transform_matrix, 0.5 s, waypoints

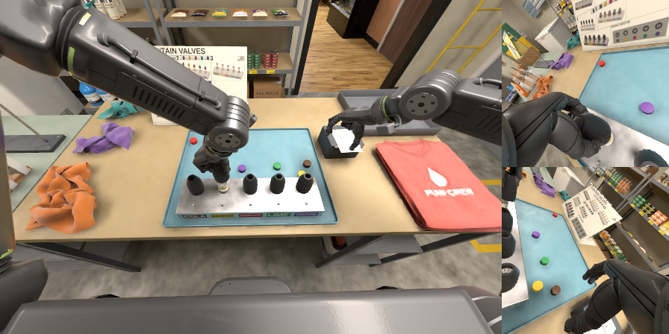R 486 -266 175, 0 0 -100, 83 56 0, 65, tips 12 0 104, 20 78 106, 6 78 105, -8 34 56, -18 33 50. L 411 77 142, -8 -15 -98, -48 -86 17, 36, tips 13 -15 104, 20 -65 105, 5 -63 105, -9 -36 47, -18 -35 43. Base. Head -1 53. Camera 127 -4 528, 60 -1 -80, -2 -100 0
right matrix: -0.555 0.832 -0.004 0.486 0.832 0.555 0.001 -0.266 0.003 -0.003 -1.000 0.175; gripper: 0.065; thumb: 0.012 0.000 0.104; index: 0.020 0.078 0.106; middle: 0.006 0.078 0.105; ring: -0.008 0.034 0.056; little: -0.018 0.033 0.050
left matrix: 0.876 -0.475 -0.077 0.411 -0.481 -0.863 -0.155 0.077 0.007 0.173 -0.985 0.142; gripper: 0.036; thumb: 0.013 -0.015 0.104; index: 0.020 -0.065 0.105; middle: 0.005 -0.063 0.105; ring: -0.009 -0.036 0.047; little: -0.018 -0.035 0.043
base: 0.000 0.000 0.000
head: -0.024 0.924

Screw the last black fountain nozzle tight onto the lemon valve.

right matrix: -0.555 0.832 -0.003 0.486 0.832 0.555 0.001 -0.266 0.003 -0.002 -1.000 0.175; gripper: 0.066; index: 0.020 0.079 0.105; middle: 0.006 0.079 0.105
left matrix: 0.891 -0.447 -0.082 0.404 -0.455 -0.877 -0.155 0.074 -0.002 0.176 -0.984 0.138; gripper: 0.021; thumb: 0.014 -0.026 0.103; index: 0.020 -0.059 0.104; middle: 0.005 -0.058 0.104; ring: -0.009 -0.036 0.046
